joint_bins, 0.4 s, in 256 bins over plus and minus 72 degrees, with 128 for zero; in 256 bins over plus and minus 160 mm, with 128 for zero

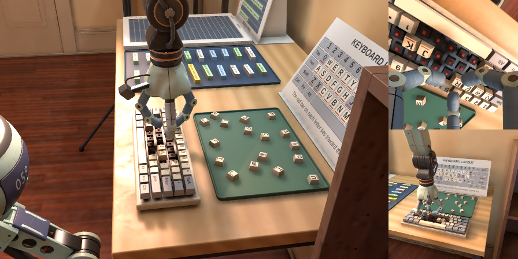R joints -6 17 129 -2 24 -87, 340 37 38, 0 0 -100, -8 100 0, 26, tips 0 -21 132, 18 11 133, -18 11 133. Torso joints 211. Base. Camera 325 -637 480, 8 83 -55, 100 -9 1

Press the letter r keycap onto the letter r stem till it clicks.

127 128 128 127 128 130 26 128 133 128 123 125 128 132 125 128 128 128 128 128
